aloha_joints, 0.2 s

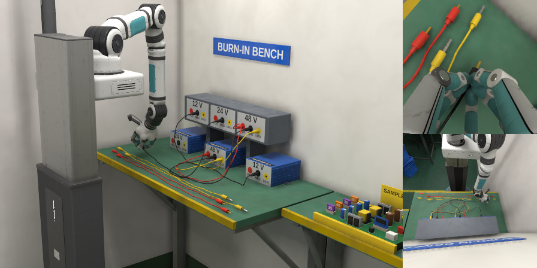R joints -27 70 109 -62 -40 109, 417 338 53, 3 64 -77, 94 -28 -20, 8, tips 0 -12 145, 10 -4 145, 6 9 145, -6 12 146, -11 -6 146. Torso joints 902. Base. Camera -895 -1759 752, 60 76 -25, 78 -62 1
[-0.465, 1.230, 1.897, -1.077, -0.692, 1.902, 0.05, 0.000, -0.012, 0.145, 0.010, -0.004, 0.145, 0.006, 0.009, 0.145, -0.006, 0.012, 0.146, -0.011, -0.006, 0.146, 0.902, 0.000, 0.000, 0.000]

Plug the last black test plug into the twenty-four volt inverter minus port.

[-0.469, 1.211, 1.923, -1.031, -0.694, 1.892, 0.00, 0.000, -0.009, 0.144, 0.007, -0.002, 0.143, 0.004, 0.005, 0.143, -0.004, 0.006, 0.142, -0.005, -0.002, 0.143, 0.902, 0.000, 0.000, 0.000]
